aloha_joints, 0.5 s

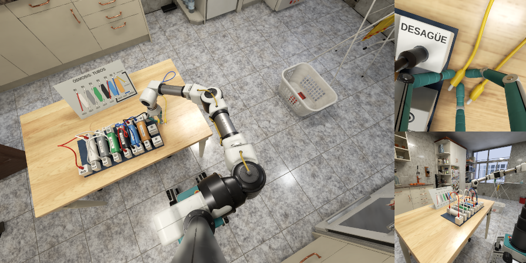R joints 77 16 -98 58 -96 72 -31, 615 -18 12, 0 0 -100, -26 -97 0, 20, tips 0 -17 200, 14 8 200, -13 8 200. Torso joints 383. Base. Camera 46 -30 1122, 32 -16 -93, -44 -90 0
[1.343, 0.277, -1.711, 1.017, -1.678, 1.265, -0.533, 0.11, 0.000, -0.017, 0.200, 0.014, 0.008, 0.200, -0.013, 0.008, 0.200, 0.383, 0.000, 0.000, 0.000]

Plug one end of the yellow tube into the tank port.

[1.340, 0.278, -1.712, 1.016, -1.679, 1.262, -0.534, 0.00, 0.000, 0.001, 0.194, -0.005, -0.006, 0.191, 0.002, -0.004, 0.193, 0.383, 0.000, 0.000, 0.000]
